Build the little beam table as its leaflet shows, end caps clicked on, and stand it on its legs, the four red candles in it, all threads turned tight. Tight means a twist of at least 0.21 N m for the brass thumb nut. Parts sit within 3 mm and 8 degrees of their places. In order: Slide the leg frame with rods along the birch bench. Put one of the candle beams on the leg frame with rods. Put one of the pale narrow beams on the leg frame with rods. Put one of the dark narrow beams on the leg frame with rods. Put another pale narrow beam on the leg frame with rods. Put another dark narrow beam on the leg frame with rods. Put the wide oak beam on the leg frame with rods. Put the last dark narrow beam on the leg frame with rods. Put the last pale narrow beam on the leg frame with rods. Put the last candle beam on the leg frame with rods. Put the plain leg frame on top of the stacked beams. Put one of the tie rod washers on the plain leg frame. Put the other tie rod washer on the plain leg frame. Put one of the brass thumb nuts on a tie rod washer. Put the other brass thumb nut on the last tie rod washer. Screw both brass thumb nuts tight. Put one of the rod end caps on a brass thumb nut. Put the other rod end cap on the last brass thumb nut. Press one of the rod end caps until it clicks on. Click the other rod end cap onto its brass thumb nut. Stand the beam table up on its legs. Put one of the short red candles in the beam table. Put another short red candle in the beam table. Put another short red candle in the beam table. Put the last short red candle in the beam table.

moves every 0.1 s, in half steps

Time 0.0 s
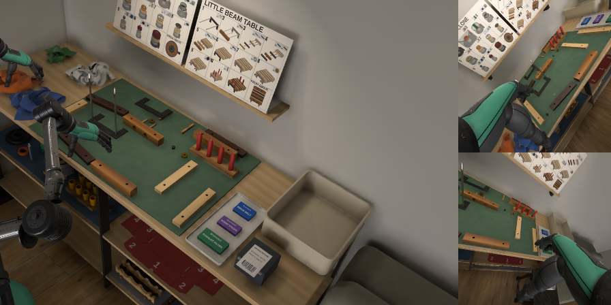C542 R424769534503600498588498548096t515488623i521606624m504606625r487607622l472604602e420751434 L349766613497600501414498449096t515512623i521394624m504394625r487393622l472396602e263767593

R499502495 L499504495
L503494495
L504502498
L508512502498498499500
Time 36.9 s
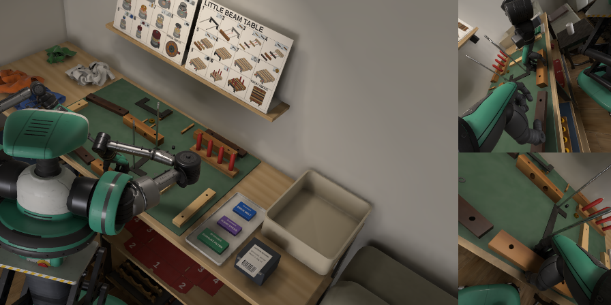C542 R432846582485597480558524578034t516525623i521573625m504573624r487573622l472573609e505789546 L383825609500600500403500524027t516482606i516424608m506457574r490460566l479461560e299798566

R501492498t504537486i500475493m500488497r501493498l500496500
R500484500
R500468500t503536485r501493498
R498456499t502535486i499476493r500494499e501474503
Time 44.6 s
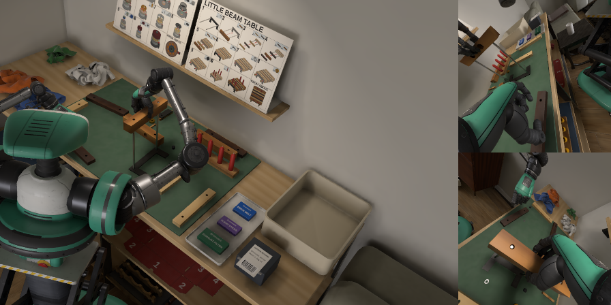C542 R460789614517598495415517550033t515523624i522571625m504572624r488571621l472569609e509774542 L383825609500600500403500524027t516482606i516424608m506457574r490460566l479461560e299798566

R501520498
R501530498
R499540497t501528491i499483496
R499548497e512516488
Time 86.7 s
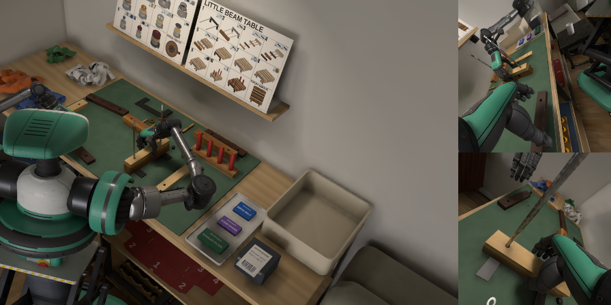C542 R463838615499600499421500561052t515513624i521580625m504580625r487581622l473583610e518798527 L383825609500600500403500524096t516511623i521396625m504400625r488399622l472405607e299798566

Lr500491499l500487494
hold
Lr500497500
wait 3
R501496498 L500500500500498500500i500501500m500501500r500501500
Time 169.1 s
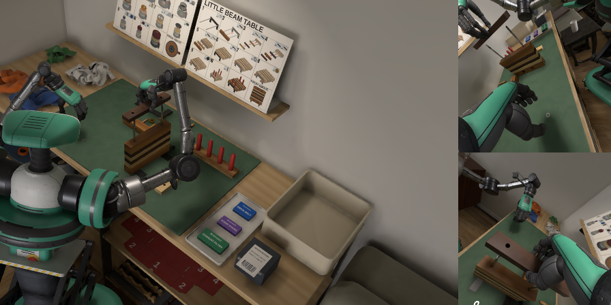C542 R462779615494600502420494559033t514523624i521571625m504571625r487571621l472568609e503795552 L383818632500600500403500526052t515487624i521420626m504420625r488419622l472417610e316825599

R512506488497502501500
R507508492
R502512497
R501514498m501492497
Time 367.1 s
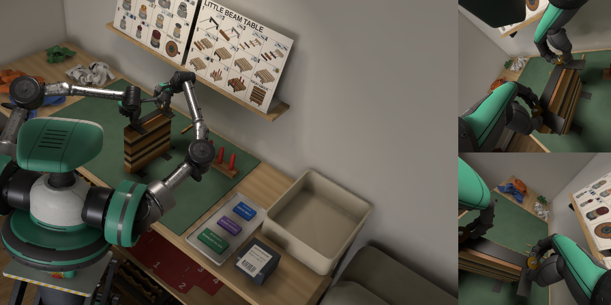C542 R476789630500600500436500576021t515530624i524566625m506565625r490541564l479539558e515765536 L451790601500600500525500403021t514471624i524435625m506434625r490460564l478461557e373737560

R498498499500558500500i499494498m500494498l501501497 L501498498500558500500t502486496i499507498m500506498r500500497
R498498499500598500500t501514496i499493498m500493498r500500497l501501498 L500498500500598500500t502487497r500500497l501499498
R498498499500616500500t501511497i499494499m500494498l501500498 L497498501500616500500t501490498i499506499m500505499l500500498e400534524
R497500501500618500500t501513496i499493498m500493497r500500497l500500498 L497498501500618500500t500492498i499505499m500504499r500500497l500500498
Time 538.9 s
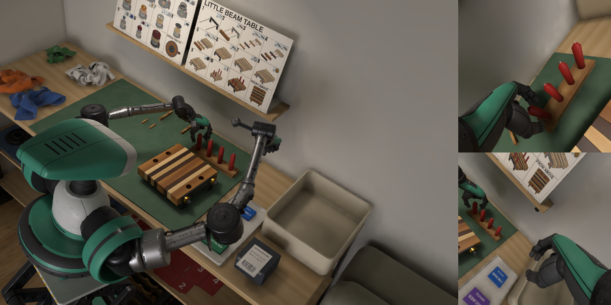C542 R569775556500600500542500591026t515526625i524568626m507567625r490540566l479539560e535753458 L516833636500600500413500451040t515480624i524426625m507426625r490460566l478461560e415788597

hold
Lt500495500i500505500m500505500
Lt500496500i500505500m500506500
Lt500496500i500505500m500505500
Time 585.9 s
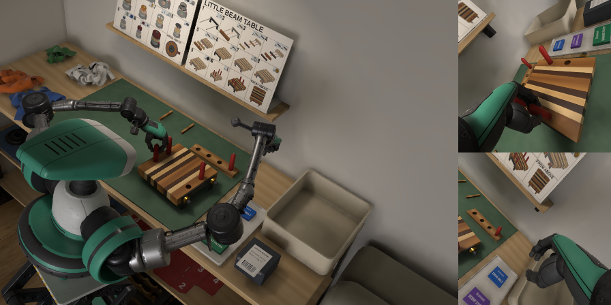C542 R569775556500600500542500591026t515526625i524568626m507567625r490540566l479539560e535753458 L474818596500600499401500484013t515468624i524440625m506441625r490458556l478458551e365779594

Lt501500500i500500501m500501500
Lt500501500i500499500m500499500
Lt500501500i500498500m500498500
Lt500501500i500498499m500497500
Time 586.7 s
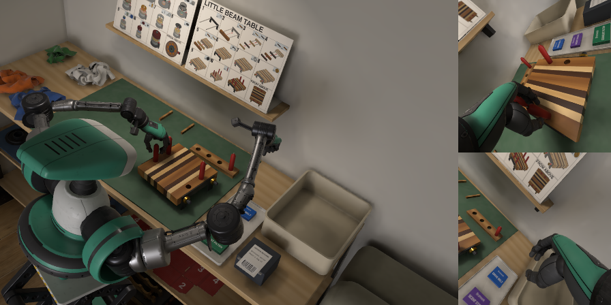C542 R569775556500600500542500591026t515526625i524568626m507567625r490540566l479539560e535753458 L473819596500600499401500484028t515475625i524432626m506432625r490458559l479460553e365780594

Lr500501505l500501503
Ll500500502
Lr500500504l500500502
Lr500500502
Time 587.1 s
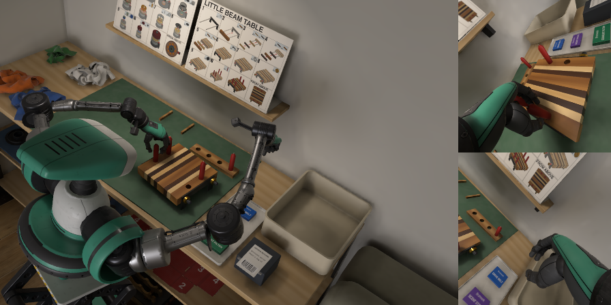C542 R569775556500600500542500591026t515526625i524568626m507567625r490540566l479539560e535753458 L473819596500600499401500484029t515475625i524432626m506432625r490460564l478461557e365780594

Lr500500502
Lr500500502l501500502
hold
L500496500
L500484500l500500501
L500470500
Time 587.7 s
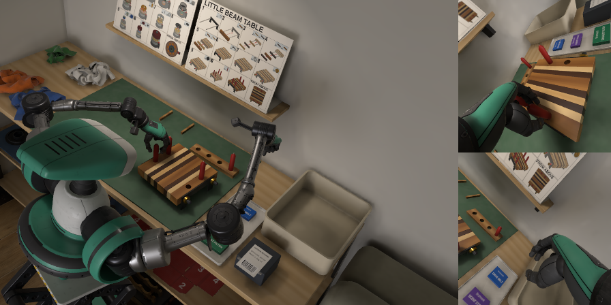C542 R569775556500600500542500591026t515526625i524568626m507567625r490540566l479539560e535753458 L473818596500600499401500484029t515475625i524432626m506432625r490460566l479461559e365779594

L500450500
L501440498t500502500i500498500m500497500
L510444492500498500500t500505500i500494500m500494500
L523458488500496500500t500505500
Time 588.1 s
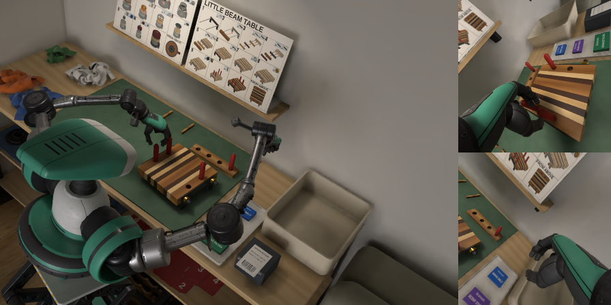C542 R569775556500600500542500591026t515526625i524568626m507567625r490540566l479539560e535753458 L474807596500600499401500484033t515477625i524429626m506429625r490460566l479461560e367778595

L550468483500492500500e557498522
L577474483500490500500e584496527
L604482489500486500500
L619492499500482500500
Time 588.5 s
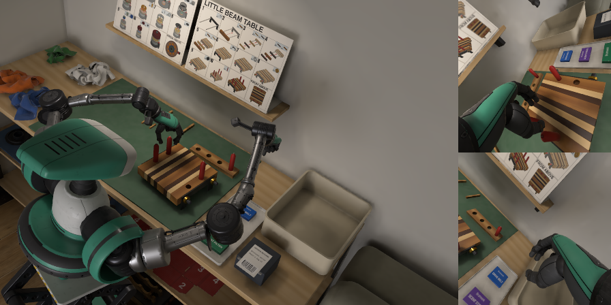C542 R569775556500600500542500591026t515526625i524568626m507567625r490540566l479539560e535753458 L488802593500600499403500477040t515480624i524426626m506426625r490460566l479461560e383778599

L624506506500480500500
L625514513503480499500
L622520521503482499500
L622524526501482498500e612498480
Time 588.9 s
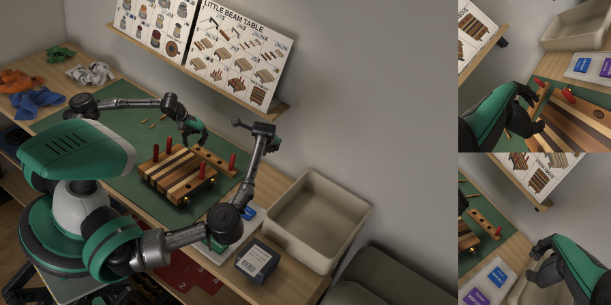C542 R569775556500600500542500591026t515526625i524568626m507567625r490540566l479539560e535753458 L512804595499600499406499465040t515480624i524426626m506426625r490460566l479461560e409778599

L622530530501482498500e608496471
L620536534502484497500e606500463
L615538538502486497500
L606542542501486498500
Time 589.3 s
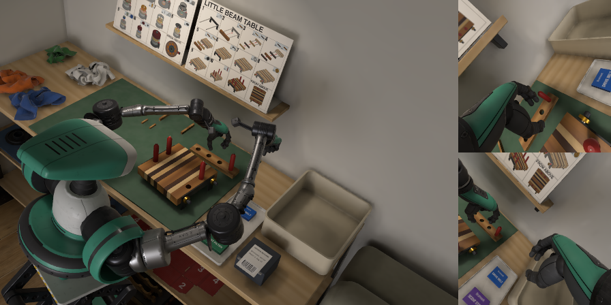C542 R569775556500600500542500591026t515526625i524568626m507567625r490540566l479539560e535753458 L536811601500600499411499455040t515480624i524426626m506426625r490460566l479461560e431778592

L589540539
L570536535
L545528529
L524520521
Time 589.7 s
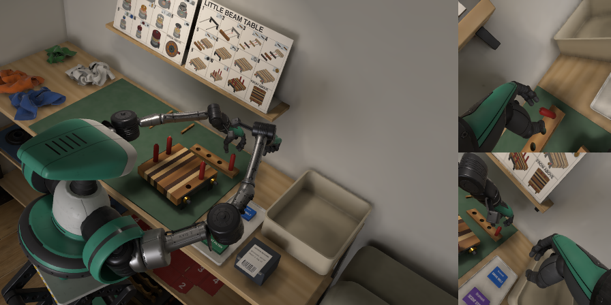C542 R569775556500600500542500591026t515526625i524568626m507567625r490540566l479539560e535753458 L551818608499600499413499451040t515480624i524426626m506426625r490460566l479461560e447778580

L509510512
hold
hold
hold
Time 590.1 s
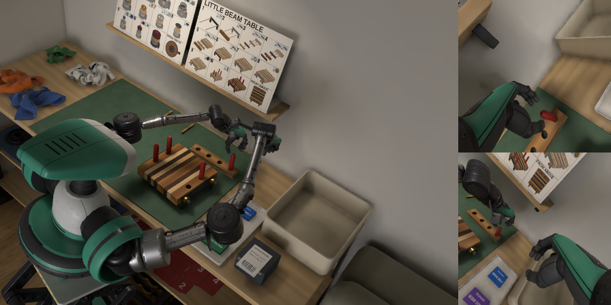C542 R569775556500600500542500591026t515526625i524568626m507567625r490540566l479539560e535753458 L552819609500600500413500451040t515480624i524426626m506426625r490460566l479461560e448779579

hold
hold
L499500502
hold
L499500502
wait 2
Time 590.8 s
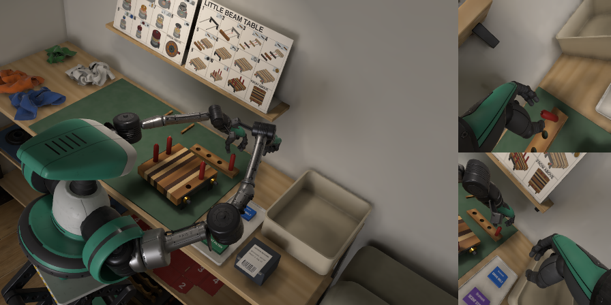C542 R569775556500600500542500591026t515526625i524568626m507567625r490540566l479539560e535753458 L552819610500600500413500451040t515480624i524426626m506426625r490460566l479461560e448779579

L500510500500498500500
L500524500
L500538500
L500544500502500501500
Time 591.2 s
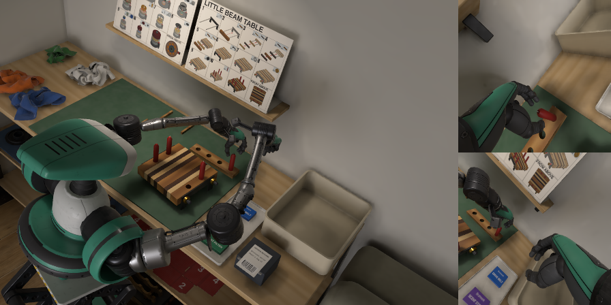C542 R569775556500600500542500591026t515526625i524568626m507567625r490540566l479539560e535753458 L552824610500600500413500451040t515480624i524426626m506426625r490460566l479461560e448781578

L500544500
L500542500
L500530500
L500520500
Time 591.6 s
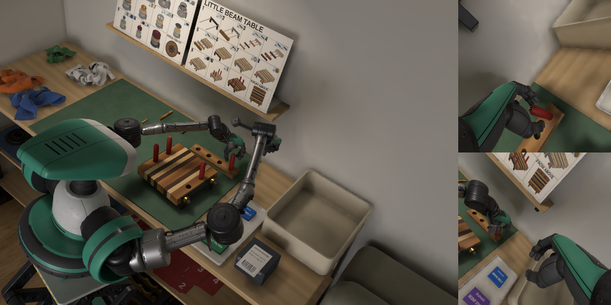C542 R569775556500600500542500591026t515526625i524568626m507567625r490540566l479539560e535753458 L552832610500600500413500450040t515480624i524426626m506426625r490460566l479461560e448785578

hold
L498502499
hold
Lt500494500i500506500m500505500
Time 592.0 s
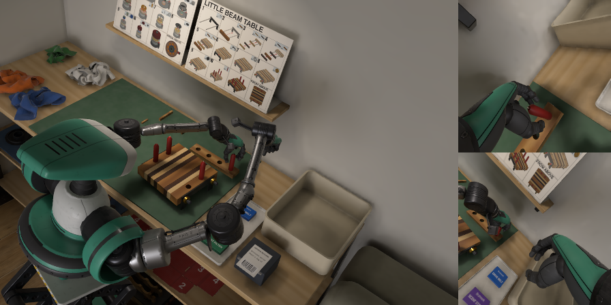C542 R569775556500600500542500591026t515526625i524568626m507567625r490540566l479539560e535753458 L552833610500600500413500451040t515480624i524426626m506426625r490460566l479461560e448785578

L500500500
Lt500494500i500506500m500505500
Lt500495500i500506500m500505500
Lt500495500i500506500m500505500
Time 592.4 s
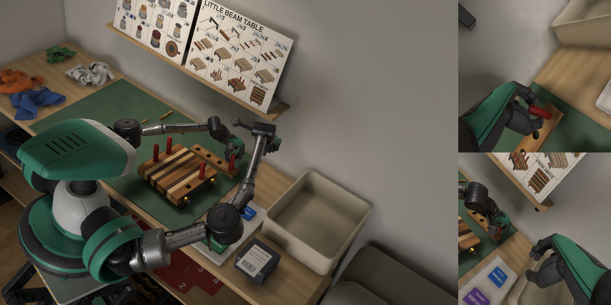C542 R569775556500600500542500591026t515526625i524568626m507567625r490540566l479539560e535753458 L552833610500600500413500450025t515473625i524434626m506433625r490460566l479461560e448785578

Lt500496500i500506500m500505500
Lt500496500i500506500m500505500
Lt500496500i500506500m500505500
Lt500500499i500502500m500505500
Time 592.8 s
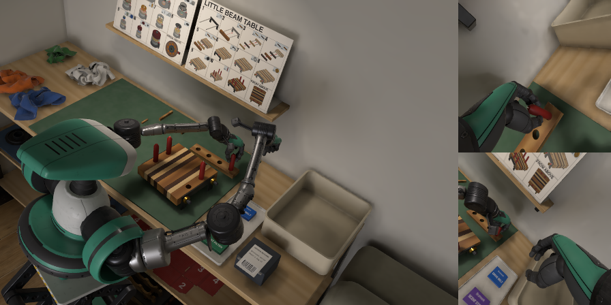C542 R569775556500600500542500591026t515526625i524568626m507567625r490540566l479539560e535753458 L552833610500600500413500451016t515470625i524439626m506439626r490460566l479461560e448785578

Lm500505500
Lt501491498i499506498m500503499r500500499l500500499
Lt502483496i498509497m500504497r500500497l501500497
Lt502482495
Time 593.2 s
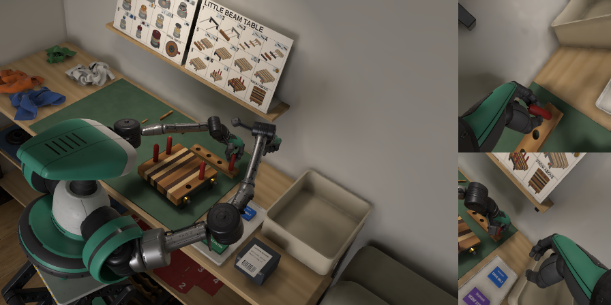C542 R569775556500600500542500591026t515526625i524568626m507567625r490540566l479539560e535753458 L552833610500600500413500451013t515469624i524440626m506441625r490460565l479461558e448785578

Li498509497m499505497r500500497
L500496500t502485496r500500497l501499497
L500494500t502486496
L500488500r500500497
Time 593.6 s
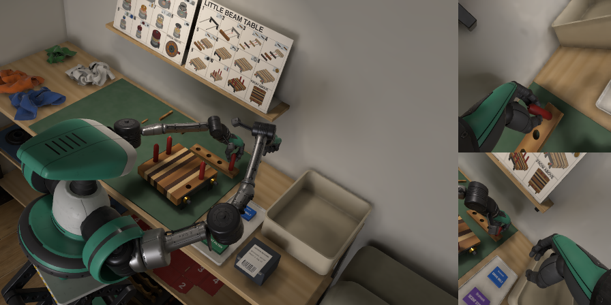C542 R569775556500600500542500591026t515526625i524568626m507567625r490540566l479539560e535753458 L552832610500600500413500450013t515468624i524440626m506441625r490460561l479460555e448785578

L498480499r500500497l500500498
L498472499
L498468499r500499497l500500498
L500466500
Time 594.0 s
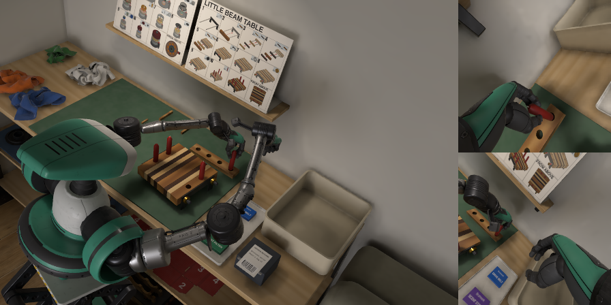C542 R569775556500600500542500591026t515526625i524568626m507567625r490540566l479539560e535753458 L552827610500600500413500451013t515468624i524440626m506441625r490459558l479460552e448783578

L500466500e502476501
L500472500r500499499l500499499
hold
hold
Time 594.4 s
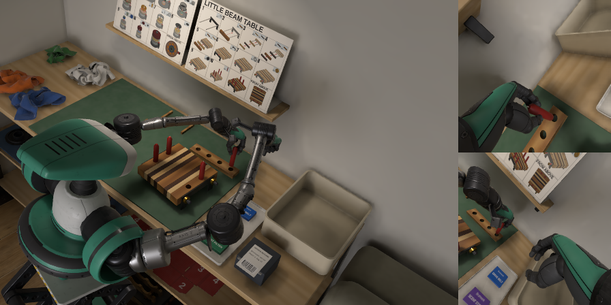C542 R569775556500600500542500591026t515526625i524568626m507567625r490540566l479539560e535753458 L552823610500600501413500450013t515468624i524440626m506441625r490458557l479459551e449780578

Lt501486496i498510497r499499499l500499499
hold
L499496497
L498488492
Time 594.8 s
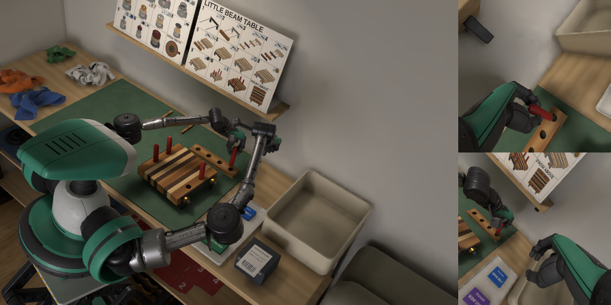C542 R569775556500600500542500591026t515526625i524568626m507567625r490540566l479539560e535753458 L552823610500600500413500451013t514468624i524440626m505441625r490458556l478458551e449780578

L497474482
L495456462500502500500
L488444442500506500500
L474442422500512500500
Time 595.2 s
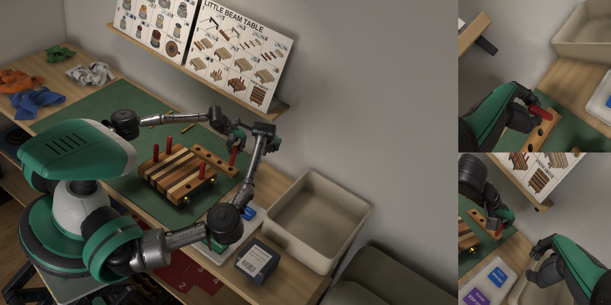C542 R569775556500600500542500591026t515526625i524568626m507567625r490540566l479539560e535753458 L551814601500600501412500453013t514468624i524440626m505441625r490458556l478458551e446778581

L460450411500516500500t502484495i498511496r500499500
L446464403500520500500t503482494i498512496m500506498
L436478400497524501500t503480493i498513495m500507497e445500537
L426492401497524501500
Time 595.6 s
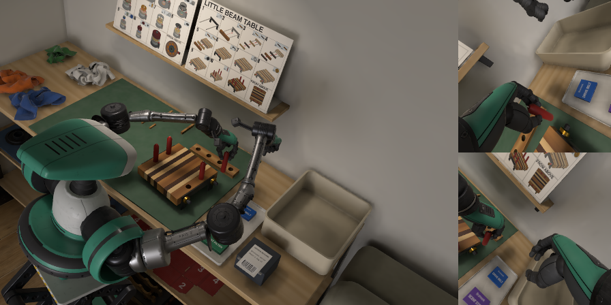C542 R569775556500600500542500591026t515526625i524568626m507567625r490540566l479539560e535753458 L540808582501600501406501466012t514468624i524440626m506441625r490457556l478458551e436777589

L421500407499524502500
L414510414499522502500
L413510423499520502500e443510526
L420512439499516502500e447506522
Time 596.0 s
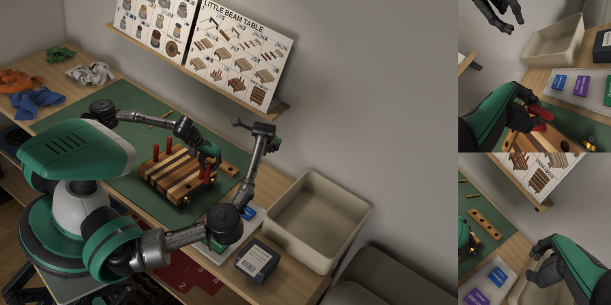C542 R569775556500600500542500591026t515526625i524568626m507567625r490540566l479539560e535753458 L523809566501600501402501479012t514468624i524440626m506441625r490457556l478458551e424779595

L433510456499512502500
L452508471
L468504483498504503500
Lt503482495i497512496m500506498
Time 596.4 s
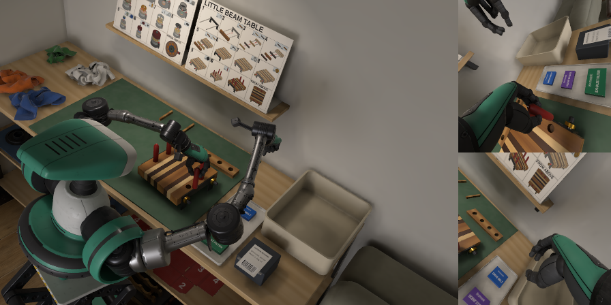C542 R569775556500600500542500591026t515526625i524568626m507567625r490540566l479539560e535753458 L514810561500600500401500483012t514468624i524440626m506441625r490457556l478458551e417780597

L495500497499502502500t503486496i498510497m500504499r500500499
hold
hold
Lm500505498
L496498502
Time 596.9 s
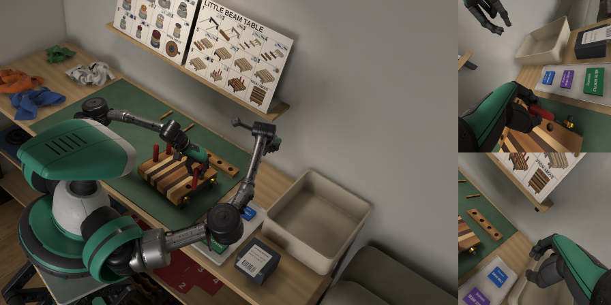C542 R569775556500600500542500591026t515526625i524568626m507567625r490540566l479539560e535753458 L514810560500600500401500484013t514468624i525440626m506440625r490457556l478458550e417780597

L491498507501500498500
L485500510
L480502514
L477502515499500497500
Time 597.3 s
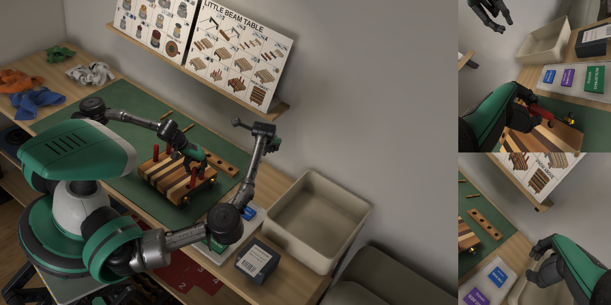C542 R569775556500600500542500591026t515526625i524568626m507567625r490540566l479539560e535753458 L512810562501600500401501484013t514468624i525440626m506441625r490457556l478458550e414781598

L480504514
L485506510501500498500
L491508507
L495506504
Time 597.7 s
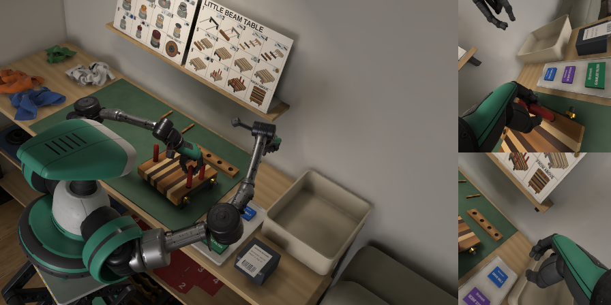C542 R569775556500600500542500591026t515526625i524568626m507567625r490540566l479539560e535753458 L509812565502600501401502484013t514468624i525440626m506441625r490457556l478458550e409782599

hold
hold
Lt503486496i497511496
L501500498
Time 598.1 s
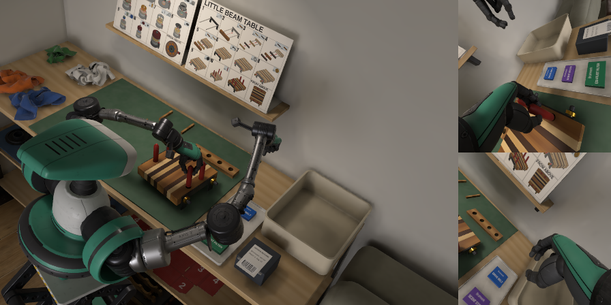C542 R569775556500600500542500591026t515526625i524568626m507567625r490540566l479539560e535753458 L508812565502600501401502484013t514468624i525440626m506441625r490457556l478458550e409782599

hold
hold
L500502500501500498500
L500506500
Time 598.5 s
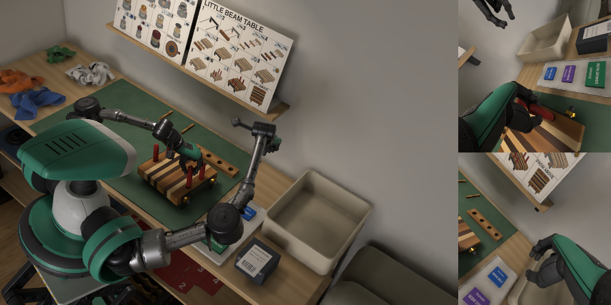C542 R569775556500600500542500591026t515526625i524568626m507567625r490540566l479539560e535753458 L509812565502600501401502484013t515468624i524440626m506441625r490457556l478458550e409782599

L498508499
L498508499
L500508500
hold
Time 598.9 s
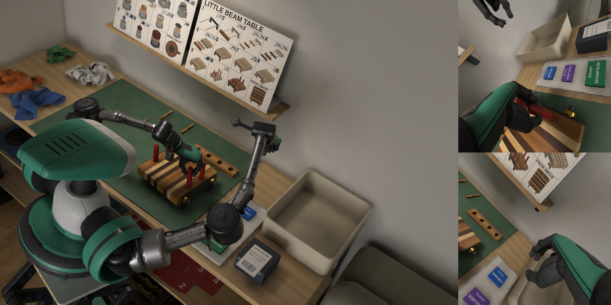C542 R569775556500600500542500591026t515526625i524568626m507567625r490540566l479539560e535753458 L509814565503600501401503484013t515468624i524440626m506441625r490457556l478458550e409783599

hold
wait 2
L498500499
L500504500
L500510500
